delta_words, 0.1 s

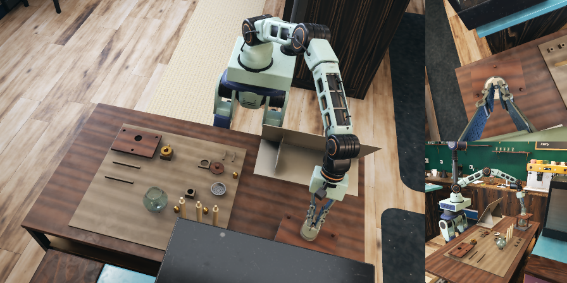R 329 1031 518, -10 95 -30, -94 0 33, 12. Base. Camera 2060, 1 78 63, 100 -1 0

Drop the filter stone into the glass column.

R right 0 open 13 B500500500
